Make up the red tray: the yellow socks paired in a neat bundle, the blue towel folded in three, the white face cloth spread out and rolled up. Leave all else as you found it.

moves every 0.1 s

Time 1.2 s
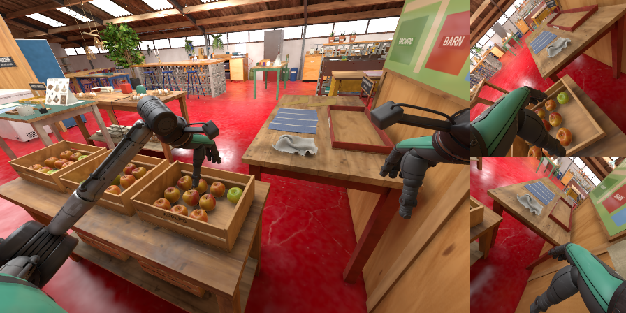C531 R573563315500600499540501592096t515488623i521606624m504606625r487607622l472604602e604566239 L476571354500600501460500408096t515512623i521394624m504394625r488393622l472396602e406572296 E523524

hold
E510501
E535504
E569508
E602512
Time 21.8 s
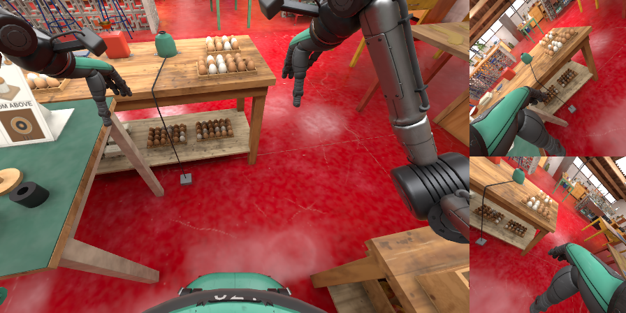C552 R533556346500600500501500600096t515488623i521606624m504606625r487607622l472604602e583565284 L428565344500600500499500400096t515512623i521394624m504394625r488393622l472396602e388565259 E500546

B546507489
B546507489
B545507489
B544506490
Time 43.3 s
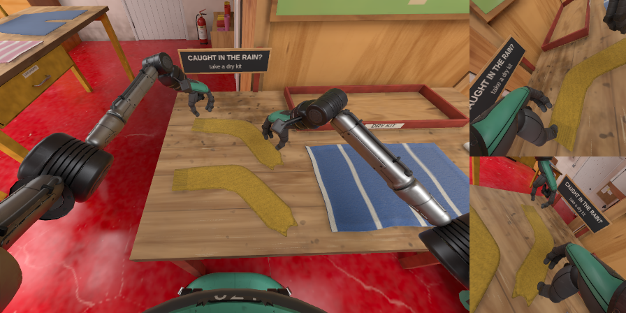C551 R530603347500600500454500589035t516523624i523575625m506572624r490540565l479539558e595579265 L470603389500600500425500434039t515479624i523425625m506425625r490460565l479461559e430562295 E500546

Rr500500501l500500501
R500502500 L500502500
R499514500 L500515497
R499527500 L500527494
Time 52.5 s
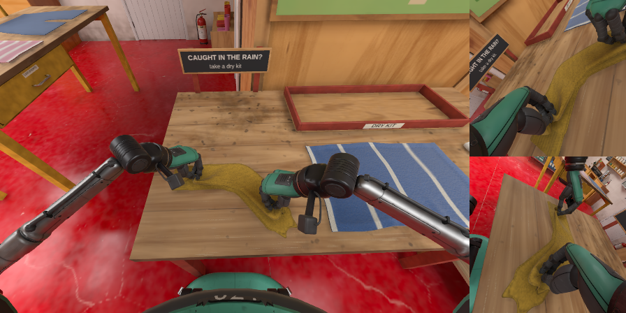C551 R525617300508599494416510553000t514541623i524550625m505552624r490543557l478542551e611574243 L467615325500600500439500421000t517452621i527446625m507447624r490457556l478458551e394581247 E500546

Rt501491500i500514500m501513500r500498505l501498506 Lt499516502i497490500m500487501r500502507l501503505
Rt501482501i500517500m501518501r500497508l501498507 Lt498525504i498485501m500483502r500502508l501502508
Rt500479502i499519500m500518502r500498506 Lt497529505i498486500m500482503
Rt500487501i500511500m500509501r500499504l500499502 Lt499515502i499492500m500491501r500501503
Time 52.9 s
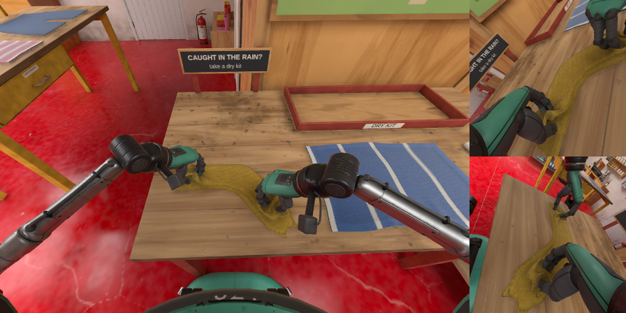C551 R525617300508599494416510553031t515524624i524569625m506571625r490540565l479539558e611574243 L467615325500600500438500421032t515476625i524430626m506430625r490459565l479461559e394581247 E500546

Rt500496500i500504500m500502500r500500502l500500501 Lt500504500m500498500r500500502
Rm500499500l500500501 Lr500500501
Rt500501500
hold
R498491501t500497500i500503500m500504500 L499489500t500503500i500497500m500497500
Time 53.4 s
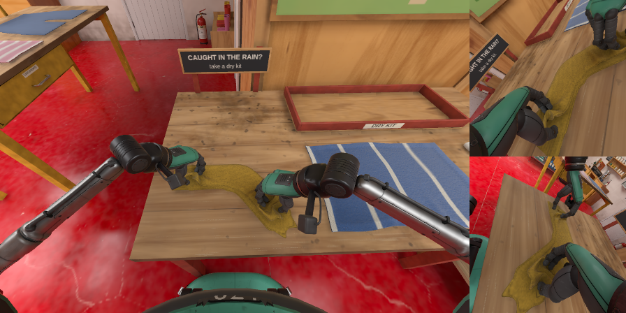C552 R525616300509599494416510553033t515523624i524571625m506571625r490540566l478539560e611574243 L467615325500600500438500421033t515477624i523429625m506429625r490460566l479461559e394581247 E500546

R496475503500499500500 L499471500500499500500
R488470512501498501500t500495500i500505500m500505500 L496461500500495500500i500497500m500497500
R478480523502496503500 L492462500500490500500
R470492532502495504500t500496500i500503500m500503500 L490467501500487500500t500501500
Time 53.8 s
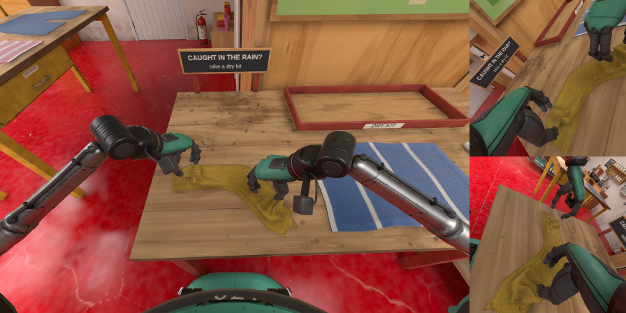C551 R519607306506600496414507550043t515518624i524576625m506576625r490540566l478539560e606577250 L465600325500600501446500416039t515480624i523426625m506426625r490460566l479461559e392579250 E500546

R466497535502495504500 L489469500499485500500
R465497536502494504500t500497500i500503500m500503500 L489469500499485500500
R465497536502494504500 L488469500500485500500
R473498528502496504500 L491476500500489500500
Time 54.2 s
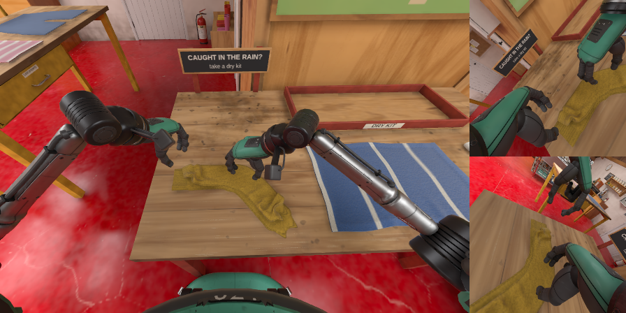C552 R504606321501600498410502543049t515515624i524579625m506579625r490540566l478539560e592582264 L460588325500600500465500406040t515481624i523426625m506426625r490460566l479461559e392577253 E500546

R486499514502498502500 L495488500500494500500
hold
L501499499
hold
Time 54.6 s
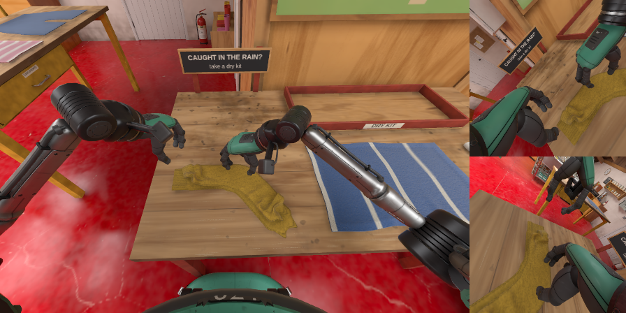C551 R502606323500600500409500542050t515515624i524579625m506580625r490540566l478539560e589582267 L460586325500600500468500405040t515481624i523426625m506426625r490460566l479461559e393577254 E500546

hold
hold
R500501500 L499501501
hold
hold
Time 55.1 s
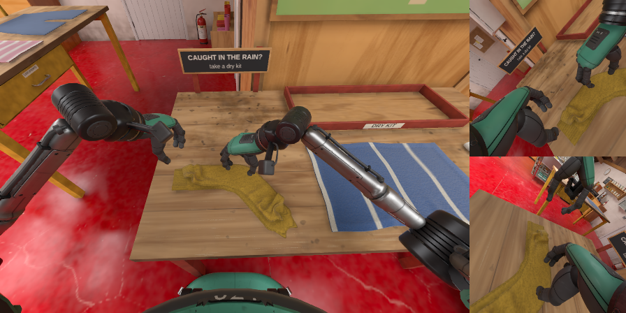C552 R503607323500600500409500542050t515515624i524579625m506580625r490540566l478539560e589582266 L460586325500600500468500405040t515481624i523426625m506426625r490460566l479461559e393577254 E500546

hold
R501516502
R502532504
R502534503
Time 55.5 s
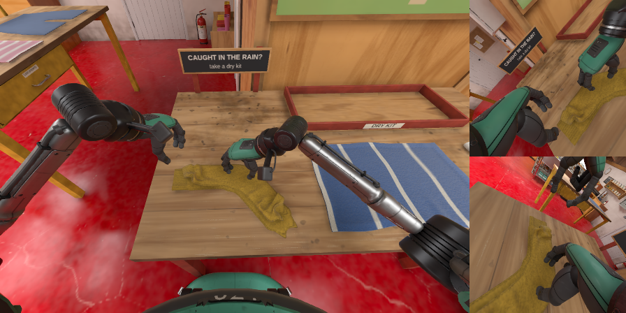C552 R503615324500600500409500542050t515515624i524579625m506580625r490540566l478539560e589583265 L460586325500600500468500405040t515481624i523426625m506426625r490460566l479461559e393577254 E500546

R501524501
R500512500
R500505499
Rt500504501i500498501m500498501
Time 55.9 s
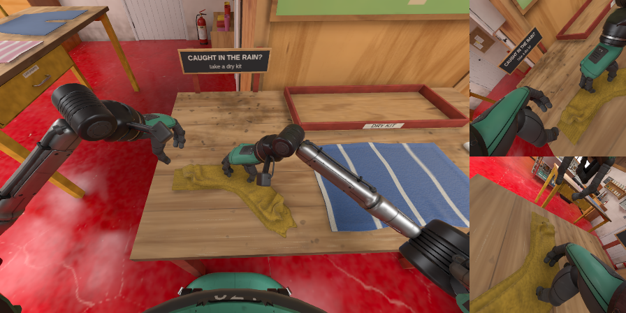C551 R503618325500600500409500542050t515514624i524579625m506579625r490540566l478539560e589585263 L460586325500600500468500405040t515481624i523426625m506426625r490460566l479461559e393577255 E500546

Rt500506501i500495501m500496501
Rm500495500
Ri500494500m500495500
Rt500506500i500493500m500495500
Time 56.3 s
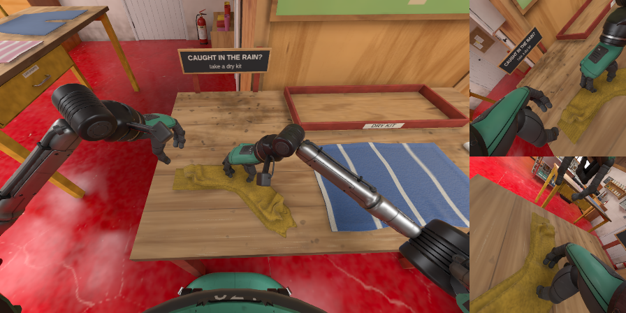C551 R503618325500600500409500542043t514516625i524574626m506574625r490540566l478539560e589585263 L460586325500600500468500405040t515481624i523426625m506426625r490460566l479461559e393577255 E500546

Rt501506499i500493499m500495500
Rt501506500i500493500m500495500
Rt501506500i500494500m500495500
Rt500506500i500494500m500495500
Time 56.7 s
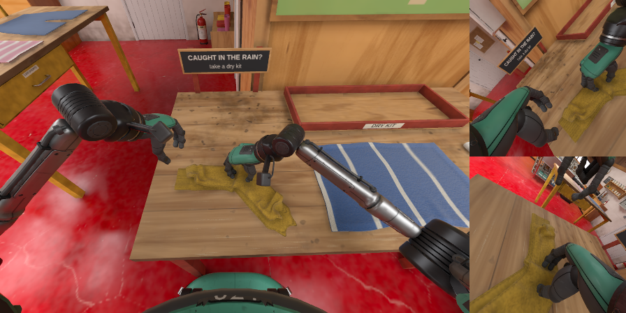C551 R503618325500600500409500542033t515520625i524567626m506568625r490540566l478539560e589585263 L460586325500600500468500405040t515481624i523426625m506426625r490460566l479461559e393577255 E500546

Rt500507499i500493499m500495500
Rt500508499i500493499m500495500
Ri499494500m500495500
Rt501506500i499495500m500495500
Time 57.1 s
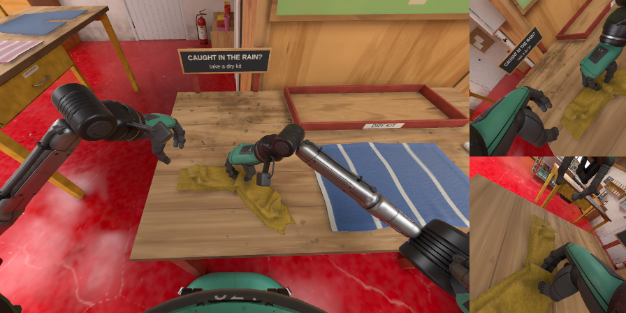C551 R503618325500600500409500542021t514525624i524560626m506561625r490540566l478539560e589585263 L460586325500600500468500405040t515481624i523426625m506426625r490460566l479461559e393577255 E500546

Rt501505500i500495500m500495500
Rt501506500i500494500m500495500
Rt501507500i500494500m500495500
Rt501507499i500494499m500495500
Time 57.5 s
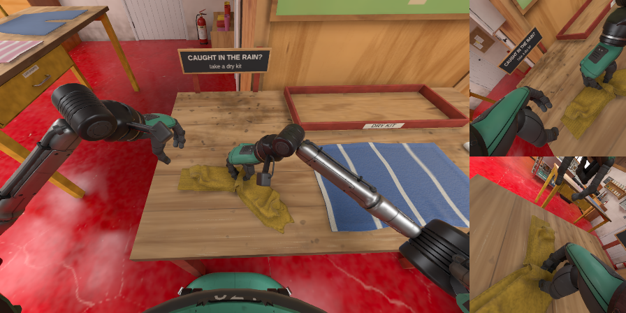C551 R503618325500600500409500542011t514529625i524554626m506556625r490540566l478539560e589585263 L460586325500600500468500405040t515481624i523426625m506426625r490460566l479461559e393577255 E500546

Rt501508499i500493499m500495500
Rt501503500i500494499m500495500
Ri499495499m500495500
Rm500494500
Rt501512497i498494498m499495498
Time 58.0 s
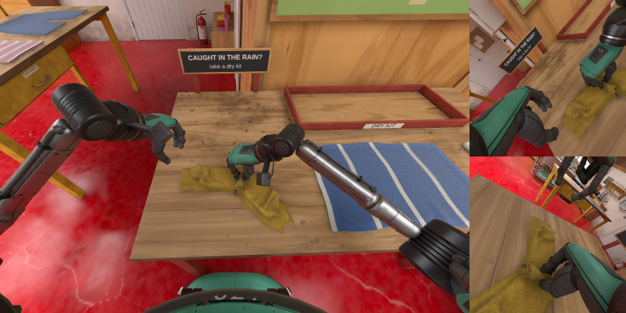C551 R503618325500600501409500542006t514529625i524549625m507551626r490540566l478539560e589585263 L460586325500600500468500405040t515481624i523426625m506426625r490460566l479461559e393577255 E500546

Rt503529490i495487494m498489493r500500498l501501498
Rt506543480i492481490m497482488r500500497
Rt507546476i492479488m498481487l501500497
Rr500500497l501500498
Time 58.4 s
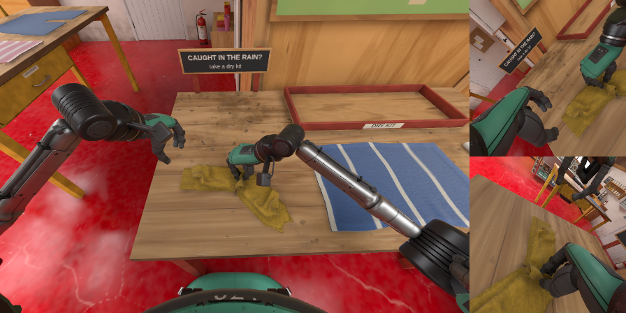C551 R503618325500600500409500542002t514531625i524548625m506549625r490540564l479540557e589585263 L460586325500600500468500405040t515481624i523426625m506426625r490460566l479461559e393577255 E500546

Rt507545476r500500497l500500498
Rr500500497l500500498
Ri491479489r500500497l500500498
Rl500501498
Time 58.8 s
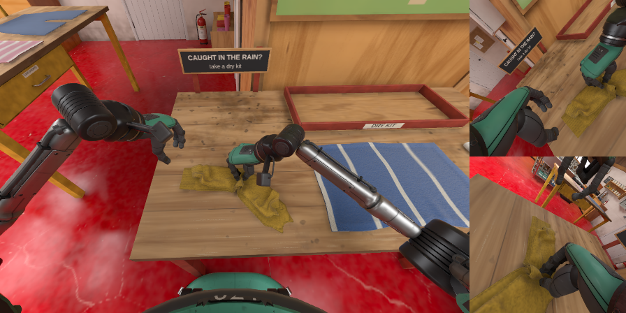C551 R503618325500600500409500542002t515532625i525548625m507549625r490540560l479540555e589585263 L460586325500600500468500405040t515481624i523426625m506426625r490460566l479461559e393577255 E500546

Rt506546476m497480487r500501497l500501498
Rl500501498
R501501500l500501498
R501482499r500501499
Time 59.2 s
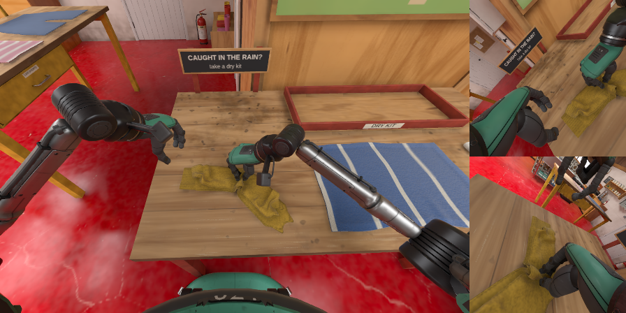C551 R503618325500600500409500542002t515532625i525548625m506549625r490541557l478541552e589585263 L460586325500600500468500405040t515481624i523426625m506426625r490460566l479461559e393577255 E500546

R501460499500501500500l500501499
R502448498500505501500r499501499
R505451497500509500500r499501499
R508458495499514500500
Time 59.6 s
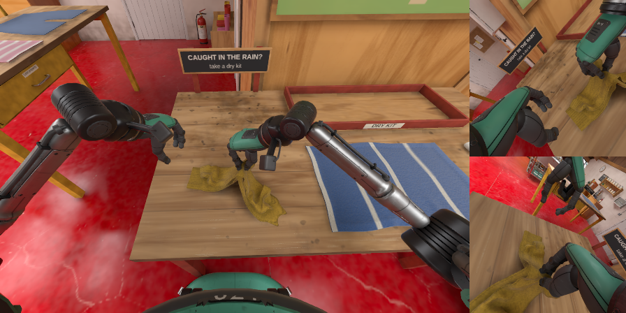C552 R504601324500600500412500548002t514532625i525548625m506549625r490542556l478542551e590581267 L460586325500600500468500405040t515481624i523426625m506426625r490460566l479461559e393577254 E500546

R510463494499518500500r500501499
R511465493500520500500
R511465493500520500500
R511465493500519500500i491480489
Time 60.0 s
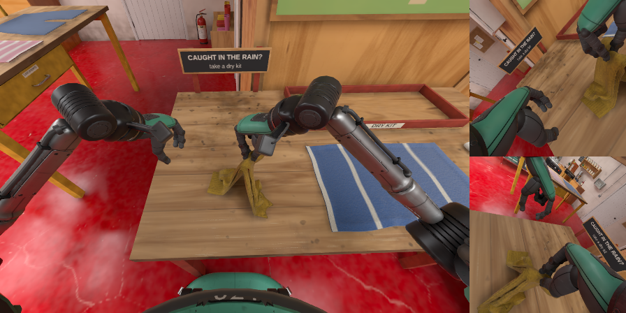C552 R509586321500600500429500570002t514532625i525548625m506550625r490543556l478542551e591578269 L460586325500600500468500405040t515481624i523426625m506426625r490460566l479461559e393577254 E500546

R511464494500519500500
R511465493499519500500
R511466494499519500500m497479486e495486517
R509473497499518500500e500480518
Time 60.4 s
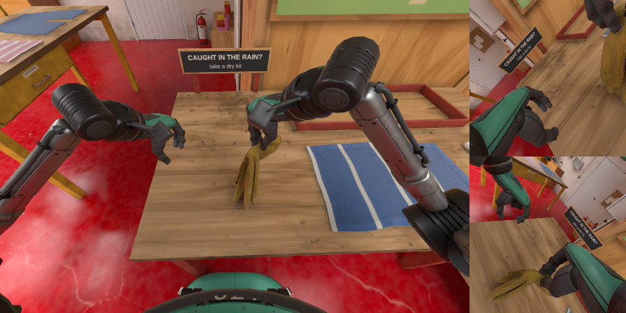C551 R513571318499600500450500587002t513532625i525547625m506550625r490543556l478542551e590574275 L460586325500600500468500405040t515481624i523426625m506426625r490460566l479461559e393577254 E500546

R505484502500515499500e505478515
R498508514500509499500e506486507
R491529527e502499500
R487540535
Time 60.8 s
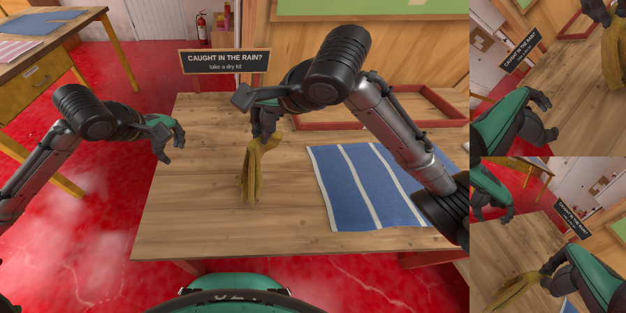C551 R513573324500600500464500593002t512532625i524547625m507550625r490543556l478542551e591569278 L460586325500600500468500405040t515481624i523426625m506426625r490460566l479461559e393577254 E500546

R485541538
R485540540
R485540539
R485540539
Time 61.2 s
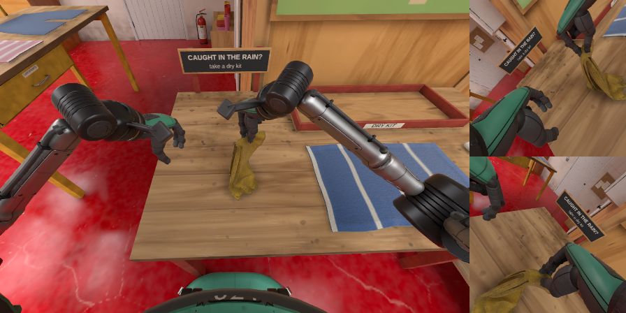C552 R507589339500600499464501593002t512532625i524547625m507550625r490543556l478542551e586573279 L460586325500600500468500405040t515481624i523426625m506426625r490460566l479461559e393577254 E500546

R484541539
R484541540
R484539539
R485536537
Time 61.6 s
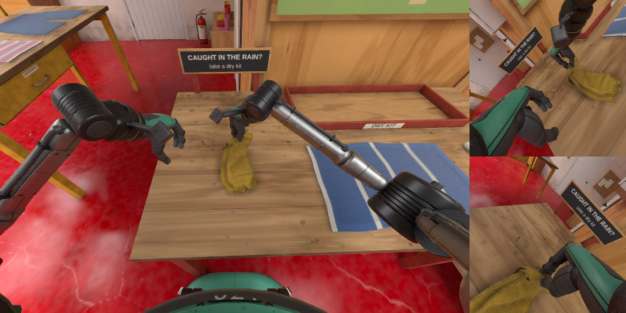C552 R501606356500600499463501593002t512532625i524547625m507550625r490543556l478542551e576575282 L460586325500600500468500405040t515481624i523426625m506426625r490460566l479461559e393577254 E500546

R486531535501500501500
R487524532
R489517527
R493509517
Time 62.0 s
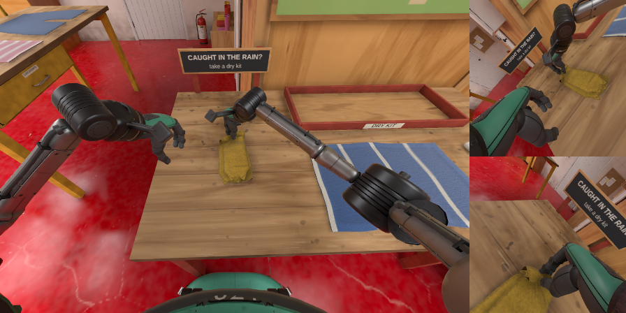C552 R496616369500600499464501593002t512532625i524547625m507550625r490543556l478542551e565574286 L460586325500600500468500405040t515481624i523426625m506426625r490460566l479461559e393577254 E500546

hold
hold
hold
hold
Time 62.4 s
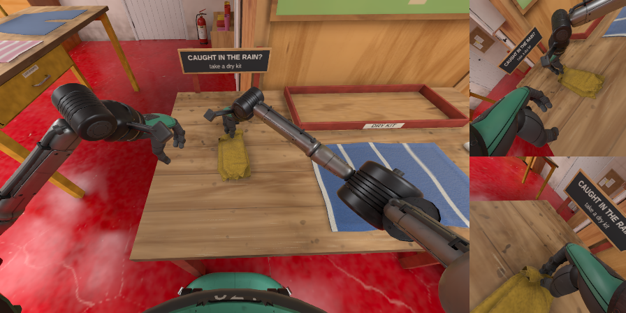C551 R495616371500600500463500593002t512532625i524547625m507550625r490543556l478542551e563573287 L460586325500600500468500405040t515481624i523426625m506426625r490460566l479461559e393577254 E500546

R500501500
L500500500
Rt508542479i493484491m498482488r500500501
Rt505524491i498498498m499497495r500499504l501498503
Rt503500499i500517502m500514499r500498509l501498506
Rt503490500i501520501m500519500r500499506l501498507
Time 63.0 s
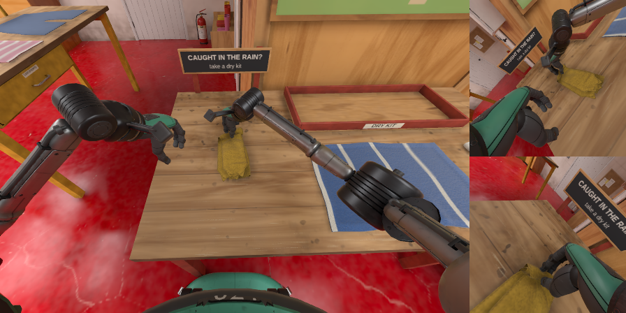C551 R495617371500600500463500593005t513535624i525554626m506555625r490541560l479540554e563573287 L460586325500600500468500405040t515481624i523426625m506426625r490460566l479461559e393577254 E500546

Rt502486500i499519499m500518500
Rt501487501r500500502l500499503
Rt501492500i499504499m500503500
Rt501495500m500499500r500500502
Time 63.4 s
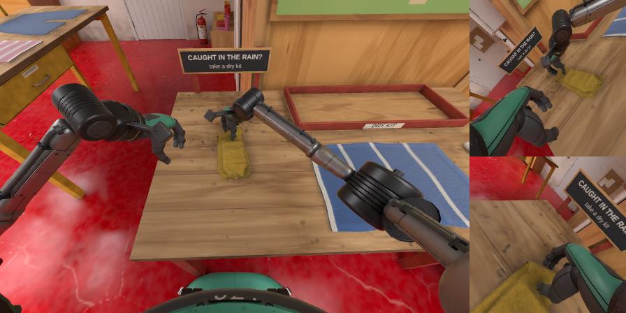C552 R495617371500600500463500593036t515521624i524572625m506573625r490541565l479539559e563573287 L460586325500600500468500405040t515481624i523426625m506426625r490460566l479461559e393577254 E500546

R500491499t500492500i500503501m500502501r500499501
R500474497t500493500r500499501e506492505
R503468489500501500500t500496500i500504500m500505500e512493503
R506475476500503500500t500501500
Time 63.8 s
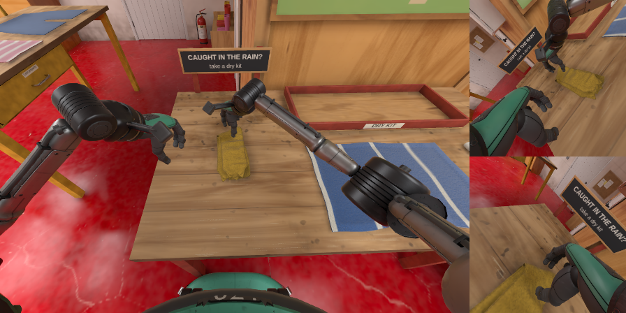C552 R495609369500600500464500593046t516514624i524575626m506575626r490540566l478539559e566571288 L460586325500600500468500405040t515481624i523426625m506426625r490460566l479461559e393577254 E500546

R509487464500504500500i500503500m500503500
R510493458500504500500
R511496456499504500500t499499500i500503500m500503500
R511497455499504499500m500502500
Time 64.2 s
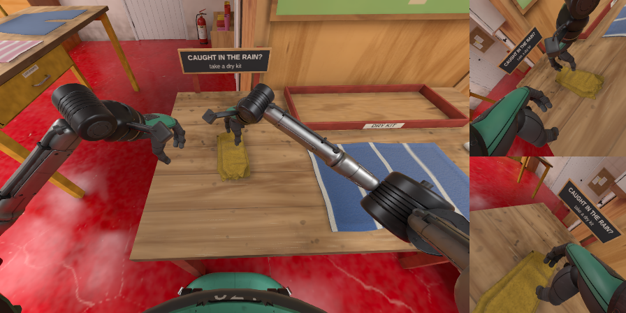C551 R499605353499600501470499595048t516515624i524578626m506578625r490540566l478539559e575576281 L460586325500600500468500405040t515481624i523426625m506426625r490460566l479461559e393577254 E500546

R508497464499503499500
R504499481
hold
hold
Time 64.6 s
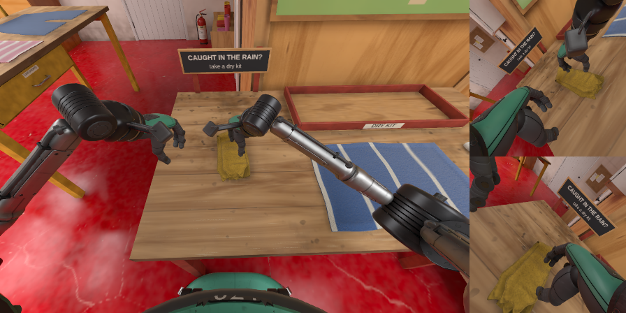C551 R501604344500600500472500596050t515514624i524579625m506579625r490540566l478539559e579578278 L460586325500600500468500405040t515481624i523426625m506426625r490460566l479461559e393577254 E500546

hold
R496511507500507500500
R492521514500514500500
R491526514500515500500e480505503
